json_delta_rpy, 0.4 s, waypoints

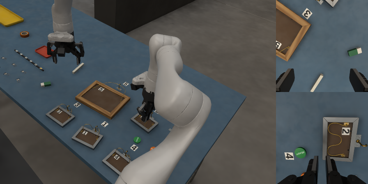R 570 -70 84, -11 -1 -99, 99 6 -11, 12. L 479 324 164, 0 0 -100, -74 68 0, 85. Camera 22 -445 807, 58 46 -67, 69 -72 11

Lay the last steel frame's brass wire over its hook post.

{"right": {"position": {"x": 30.6, "y": 12.3, "z": -5.8}, "rotation": {"roll": 0.4, "pitch": -6.1, "yaw": -0.7}}, "left": {"position": {"x": 0.1, "y": -0.2, "z": 0.0}}}
